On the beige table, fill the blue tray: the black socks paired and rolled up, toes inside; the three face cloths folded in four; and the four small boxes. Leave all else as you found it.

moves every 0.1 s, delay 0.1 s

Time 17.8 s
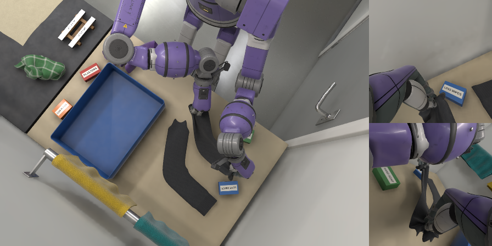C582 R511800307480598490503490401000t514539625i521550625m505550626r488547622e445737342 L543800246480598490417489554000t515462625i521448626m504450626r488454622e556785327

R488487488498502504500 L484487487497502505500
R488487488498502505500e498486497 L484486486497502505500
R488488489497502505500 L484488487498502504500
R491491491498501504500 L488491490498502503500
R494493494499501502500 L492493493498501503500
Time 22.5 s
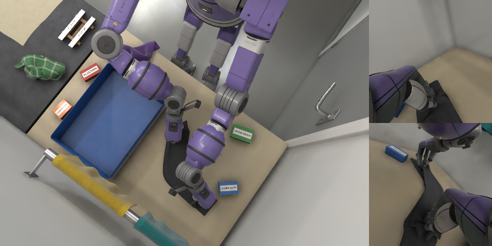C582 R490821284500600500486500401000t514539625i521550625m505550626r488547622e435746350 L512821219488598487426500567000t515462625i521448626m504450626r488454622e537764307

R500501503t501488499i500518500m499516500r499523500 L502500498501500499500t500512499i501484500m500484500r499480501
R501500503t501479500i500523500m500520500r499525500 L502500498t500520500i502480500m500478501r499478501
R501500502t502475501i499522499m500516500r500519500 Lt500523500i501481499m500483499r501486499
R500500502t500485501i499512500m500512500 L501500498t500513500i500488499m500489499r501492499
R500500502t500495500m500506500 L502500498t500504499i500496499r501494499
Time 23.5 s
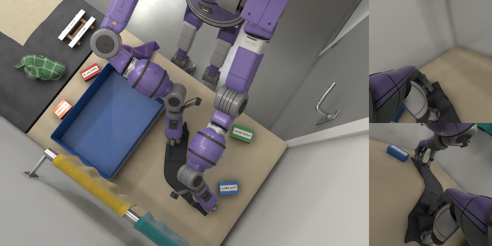C582 R490822287500600500486500401041t515519625i520574625m504574625r487574622e434746351 L514821217489599489426499567041t515481624i521425625m504425625r488425622e536761305

L501500498
R500500502 L502500498501500499500
R500500502 L502500498
R500499503t500498500i500502500m500502500r500503500 L501498498
R500495503498500500500 L501489499499502501500
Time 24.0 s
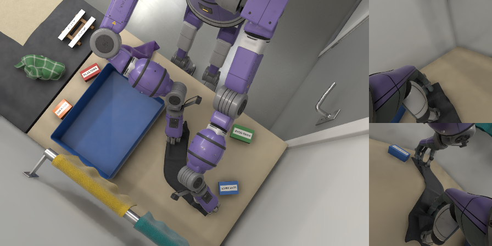C582 R490822288500600500486500401041t515519624i521574625m504575625r487574622e434747351 L515821216491599490426500567040t515481624i521425625m504425625r488425622e535758304

R500489503496500500500 L501477500498504502500
R501485504495500501500 L502468503497507502500
R502484506494500501500 L502464506496510502500
R502489506495500501500 L504474511497514500500
R501495504496500501500e498498500 L505488514499518498500
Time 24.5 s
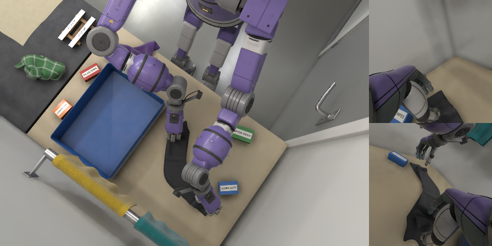C582 R490816290499600493486493401044t515517624i521576625m504576625r487577622e431746353 L515809217487598486433501574040t515481624i521425625m504425625r488425622e544767307

R501499503 L505497516500519498500e530516510
R501499503498500500500 L505500516500519498500
R501499503498500500500 L505500516500519498500
R501500504 L505501516500519497500
R501500503498500500500 L505500516500519497500
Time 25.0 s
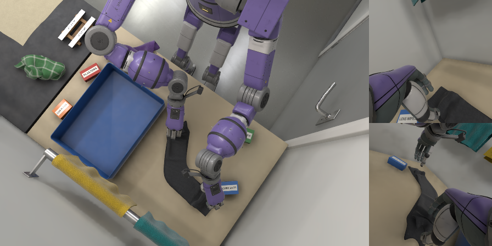C582 R491814291498599488486488402044t515517624i521576625m504576625r487577622e430746353 L518806224486598489458504591040t515481624i521425625m504425625r488425622e559775313

R501500504498500500500 L505500516501519498500
R501500504498500501500 L506500515501518498500
R501500503498500501500 L506500515500518497500
R501500503498500500500 L505501516500518497500
R501500504498500500500 L505500516501519498500
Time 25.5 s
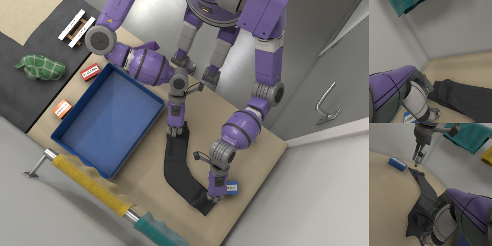C582 R491814293498599484486484402044t515517624i521576625m504576625r487577622e430747354 L521805233489599494492506600040t515481624i521425625m504425625r488425622e573777318

R501501504 L505500516501519498500
R501501503498500500500 L505500516500518498500
R501501504498500500500 L505501516500519498500
R501500504498500501500 L505500516500519497500
R501500504498500501500 L505500516501518497500
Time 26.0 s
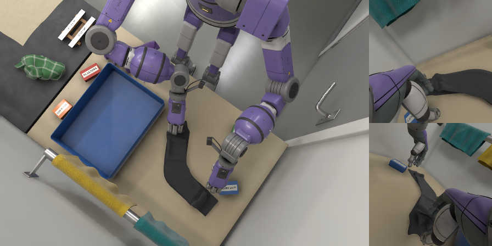C582 R492814295498598480486480403044t515517624i521576625m504576625r487577622e429749355 L523806242492600497527505596040t515481624i521425625m504425625r488425622e585775321

R501500503498500500500 L505500516501518498500
R500500503498500500500 L505500516500519498500
R501500503498500500500 L505500516500519497500
R502500504498500500500 L505500516501518497500
R501500504 L505500515501517498500
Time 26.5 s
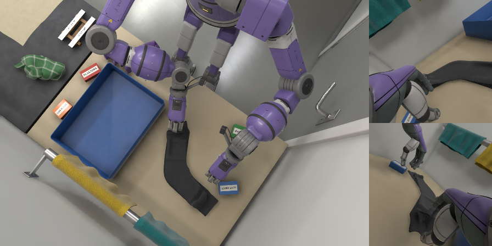C582 R492814297497597477486476404044t515517624i521576625m504576625r487577622e429750356 L527805252497600499562503578040t515481624i521425625m504425625r488425622e596770322

R501500503499500500500 L504500512500514499500
L502500508500509499500
R500501501
L501500501501501500500
hold
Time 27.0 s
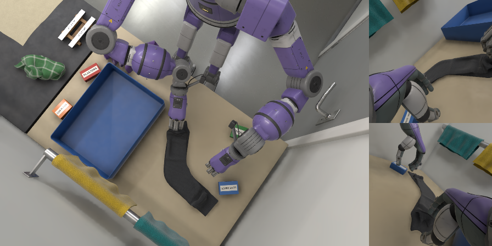C582 R493814298497597475486475404044t515517624i521576625m504576625r487577622e429751357 L528805257500600500578500563040t515481624i521425625m504425625r488425622e601767323

hold
R500501497501500500500t500503500i500497500m500497500r500497500e502496496
R500502493503500500500t500505500m500499500
R500503490505500500500t501512498i500494499m500497499
R500504488506500499500t500502500i500498500m500499500
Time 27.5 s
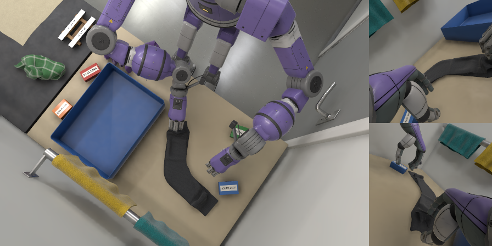C582 R493815297497597477486477404040t515519624i521574625m504575625r487575622e429750355 L528805257499600500578500563040t515481624i521425625m504425625r488425622e601767323

R499505488507500499500t500498500i501500500
R500505488507500499500
R500505489506500499500i500501500
R500507490506500499500
R500509493505500499500
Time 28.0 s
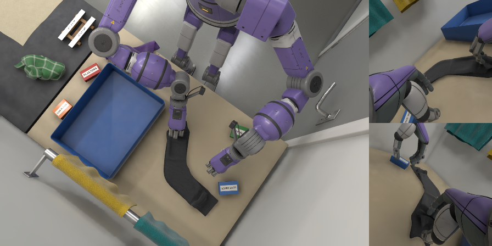C582 R493818291498599489486489402038t515521624i521573625m504574625r487574622e432748352 L528805257499600500578500563040t515481624i521425625m504425625r488425622e601767323

R500510496503500499500
R500509499502500500500
R500506500501500500500e503499498
hold
R500501499t500502500i500497500m500498500r500496500
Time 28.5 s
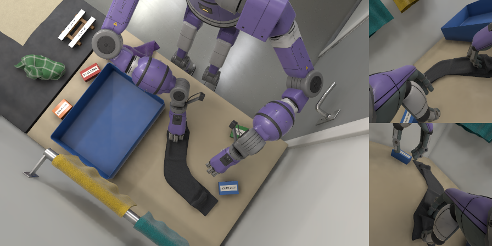C582 R493822289499600495486495401038t515520624i521573625m504574625r487574622e434749351 L528805257499600500578500563040t515481624i521425625m504425625r488425622e601767323

R500501499t500505500i500495500m500495500r500494500 L500501500
R499500498501500500500r500494500
R499501497t500504500i500495500m500496500r500494500
R500501496501500500500t500504500i500495500m500496500r500494500
R500500497i500495500m500496500r500494500
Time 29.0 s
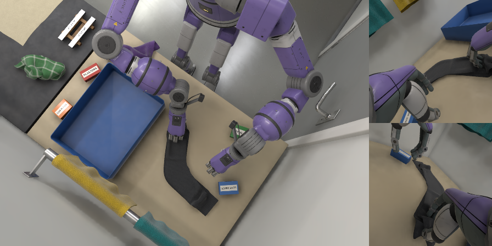C582 R493822288499600495486495401028t515525624i521568625m504569625r487568622e435748351 L528806257499600500578500563040t515481624i521425625m504425625r488425622e601767323

R499500497t500504500i500495500m500496500r500494499
R499501497501500500500t500504500i500495500m500496500r500494499
R500501497t500504500i500495500m500496500r500494500
R500501497t500504500i500495500m500496501r500495500
R499501497501500500500t500504500i500495500m500496501r500495500
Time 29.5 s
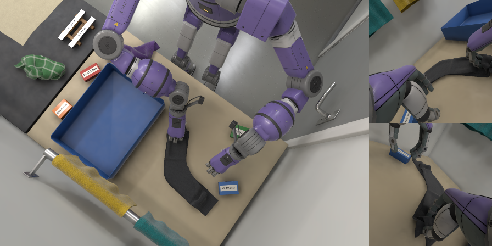C582 R492822287499600497486497401016t515530624i521561625m504562625r487558621e436748350 L528806257499600500578500563040t515481624i521425625m504425625r488425622e601767323

R499501497t500505500i500495500m500496500r500494500
R500501497t500505500i500494500m500495500r500495500
R500501497501500500500t500505500i500494500m500495500r500495500
R499501498t500506499i500494499m500495500r500495500
Rt500507499i500493498m500495500
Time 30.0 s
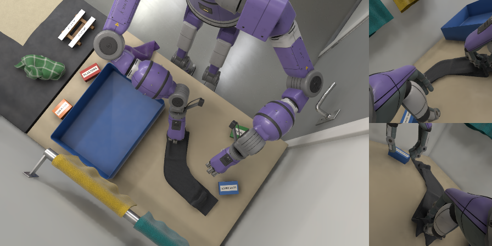C582 R492822285499600498486498401005t515534625i521554626m504555625r487551622e436747350 L528805257499600500578500563040t515481624i521425625m504425625r488425622e601767323

R500502499t500503499m500494499
Ri500498499m500494499
Rt500505498m500498499
Rt501518495i499492497m501497498
Rt502529489i499486494m501494496
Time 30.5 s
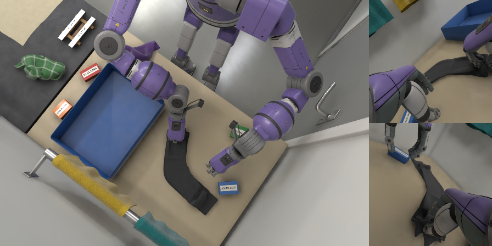C582 R492822284499600498486498401003t515533625i521552626m504551626r487547622e437747349 L528806257499600500578500563040t515481624i521425625m504425625r488425622e601767323

Rt504535484i498481491m501491495
hold
hold
Rt504531485
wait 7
R500498502502500499500
R500493504505500499500
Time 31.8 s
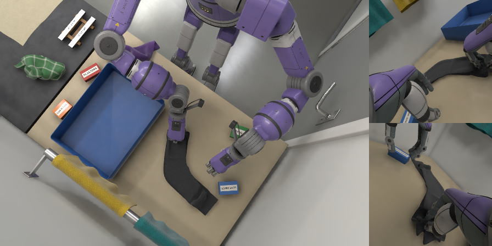C582 R492822285499600498486498401000t515538624i522552626m504552625r487547622e437747349 L528805257499600500578500563040t515481624i521425625m504425625r488425622e601767323

R500489504507500499500
R500486504508500499500
R500485504509500499500
R500484503510500499500
R500484499512500498500e504484492
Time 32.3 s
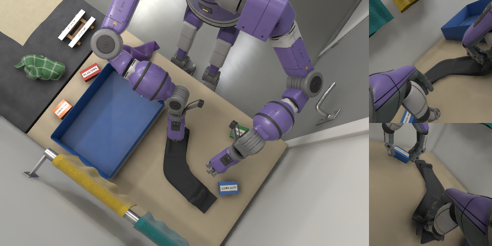C582 R492816287501599511486511402000t515538624i522552626m504552625r487547622e435742348 L528805257499600500578500563040t515481624i521425625m504425625r488425622e601767323

R500485496513500498500
R499490491514500499500
R498497487516499500500
R499502485515499501500
R499506484513499501500
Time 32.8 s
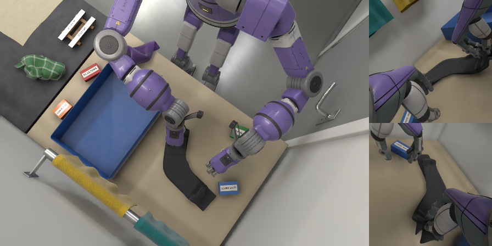C582 R492810286504595532487532406000t515538624i522552626m504551625r487547622e442737343 L528805257500600500578500563040t515481624i521425625m504425625r488425622e601767323

R499510486509499501500e531513493
R498513488506499501500e530517496
R498515491505499501500e529515498
R498514492504499501500e528509498
R499512493
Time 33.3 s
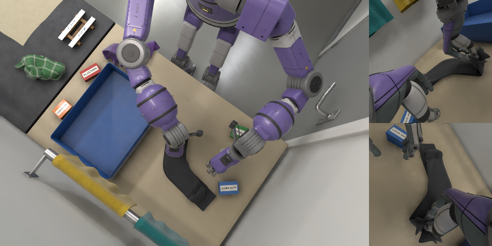C582 R491815279501586551488551415000t515538624i522551626m504551625r487547622e459743339 L528805257500600500578500563040t515481624i521425625m504425625r488425622e601767323

R500507495501500501500
R499503498
hold
hold
hold
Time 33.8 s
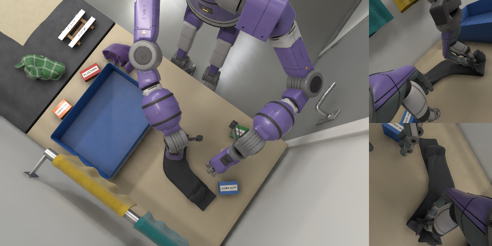C582 R491819277500584554488553416000t515538624i522551626m504551625r487547622e466744339 L528805257499600500578500563040t515481624i521425625m504425625r488425622e601767323

hold
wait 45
R500500498498500500500
R500501495496500500500
R499501493494500501500
R498502492493500501500
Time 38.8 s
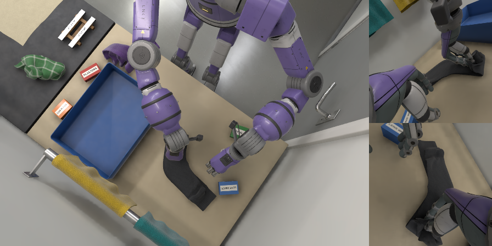C582 R491819275500587550488550414000t515538624i522551626m504551625r487547622e465744339 L528805257499600500578500563040t515481624i521425625m504425625r488425622e601767323

R498501492492500501500
R499501492493500501500
R499501494494500501500
R500501496496500501500
R500501497497500500500t503522490i498488494m500496497r500504500
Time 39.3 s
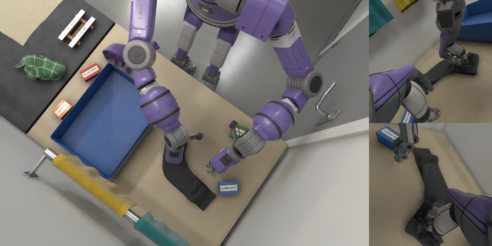C582 R490820271498592539487538409000t515538624i522552626m504551625r487547622e461745339 L528806257499600500578500563040t515481624i521425625m504425625r488425622e601767323

R500500498497500500500t501505497i499502498m500506499r499514502
R499500499497500500500t500492500i499510499m500511500r499515500
R499499499497500501500t500489501i499512500m501512501r501511500
R500499498497500501500t500488502i499511500m501510501r501507499
R501499498497500500500t500494501i500506500m500504500e497505503
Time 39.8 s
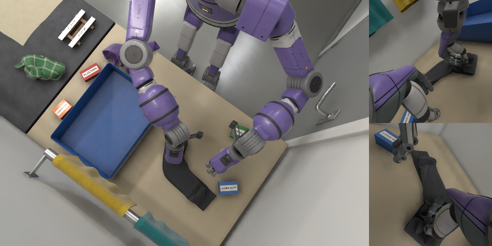C582 R490820270497594534487533407016t515532624i521562625m504563625r487562622e459745340 L528805257499600500578500563040t515481624i521425625m504425625r488425622e601767323

R500499498497500500500t500499500i500501500
R499499499497500500500t500498500i500501500m500502500r500503500
R499493499495500500500t500499500r500503500
R500487500493501500500t500497500i500502500m500503500r500504500
R499482502490501501500t500493500i500507500m500507500r500508500
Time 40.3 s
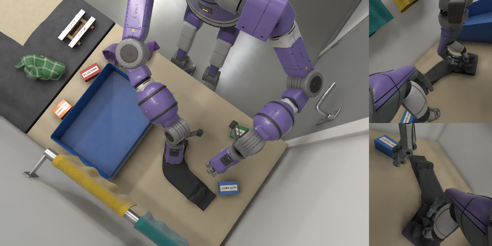C582 R490817269497596526487526404024t515527624i521566625m504567625r487567622e456746341 L528806257499600500578500563040t515481624i521425625m504425625r488425622e601767323

R500481506487500501500t500490500i500510500m500510500r500510500
R501485513486500500500
R501491518485500500500
R501494520485500500500
R501495521485500500500
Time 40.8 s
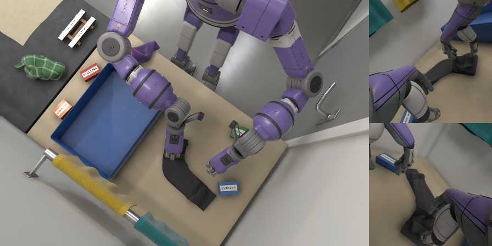C582 R490810274496600501486500401044t515518624i521576625m504577625r487577622e441746346 L528806257499600500578500563040t515481624i521425625m504425625r488425622e601767323

R502495521485499500500
R502495520486499500500e485508514
R501496515489500500500e489506510
R500498509493500500500e494505506
R501499505
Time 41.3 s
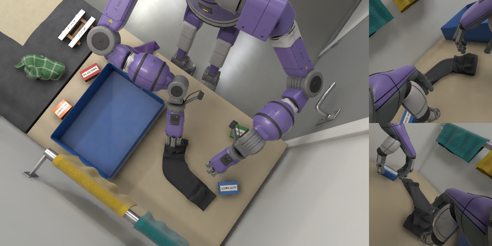C582 R490807282496597478486477404045t515517624i521577625m504577625r487577622e431750354 L528805257499600500578500563040t515481624i521425625m504425625r488425622e601767323

R500499501499500500500
hold
R500501500
hold
L499500500e493509504
Le483521509
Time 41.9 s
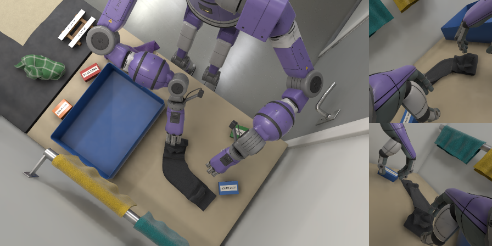C582 R491807283497597474486474404045t515517624i521577625m504577625r487577622e430751355 L528805257500600500578500563040t515481624i521425625m504425625r488425622e601767323

Le476527512
L500500500500500499500e473526513
Le470524512
Le468523512
L500501500e467521511
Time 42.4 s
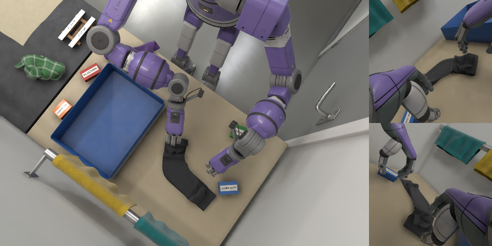C582 R491807283497597475486474404045t515517624i521577625m504577625r487577622e430751355 L528805257500600500578500563040t515481624i521425625m504425625r488425622e589779328

Le475514507
hold
hold
hold
hold
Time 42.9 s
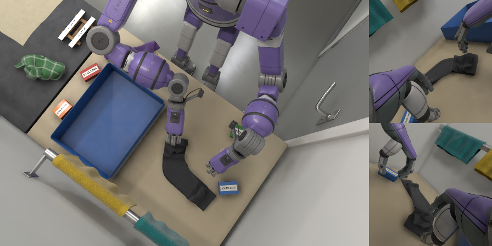C582 R491807283497597475486474404045t515517624i521577625m504577625r487577622e430751355 L528805257500600500578500563040t515481624i521425625m504425625r488425622e579785331

hold
R499500502 L500500502 B501501500
R498500504 L499500504 B503502501
R498500505 L498501505 B504504501
R498501506 L497501506 B505505501
R498501509 L497500509 B507506501
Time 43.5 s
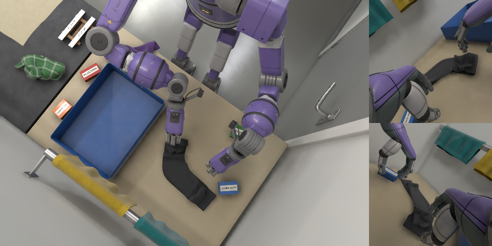C582 R490807283497597474486474404045t515517624i521577625m504577625r487577622e430751355 L528806257500600500578500563040t515481624i521425625m504425625r488425622e579785331

R497500511500501500500 L496500511500501500500 B508507501
R495500512 L494500511 B509508501
R495500513 L495501512 B510509502
R495500514 L495500513 B511509502
R495501514e493498506 L495500514 B511510502
